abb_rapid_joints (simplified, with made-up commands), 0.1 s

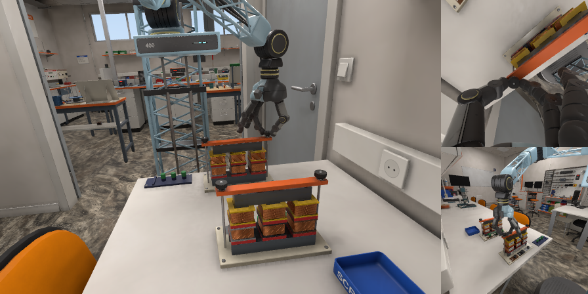R joints 6 80 59 118 86 -59 61, 454 358 199, -2 -2 -100, -66 -75 3, 18, tips 0 -23 175, 30 95 177, 0 18 177, -30 100 174. Torso joints 759. Camera 1231 133 430, -94 7 -34, 9 99 -6
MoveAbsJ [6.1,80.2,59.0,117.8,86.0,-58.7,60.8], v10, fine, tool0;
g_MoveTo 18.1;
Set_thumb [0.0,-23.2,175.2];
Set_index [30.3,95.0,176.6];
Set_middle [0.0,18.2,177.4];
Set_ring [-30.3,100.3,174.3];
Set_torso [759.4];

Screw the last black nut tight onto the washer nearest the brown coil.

MoveAbsJ [6.8,80.8,59.6,117.9,85.7,-59.0,81.4], v30, fine, tool0;
g_MoveTo 3.1;
Set_thumb [0.0,-13.2,171.4];
Set_index [30.3,94.9,176.7];
Set_middle [0.0,2.3,171.4];
Set_ring [-30.3,99.9,174.5];
